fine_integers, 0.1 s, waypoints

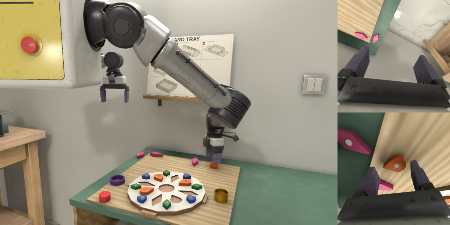R 440 -530 904, 0 0 -100, -96 -29 0, 66. L 442 -76 1166, 0 0 -100, 0 100 0, 94. Base. Camera -552 -378 1290, 98 6 -18, 6 -100 1
44043,-53025,90376,-25225,18700,-55,6550,44223,-7584,116591,5,-31413,-4,9400,0,0,0

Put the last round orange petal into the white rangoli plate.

43929,-53212,88966,-25099,18875,35,6550,44227,-7573,116593,8,-31412,-5,9400,-11,-10,8
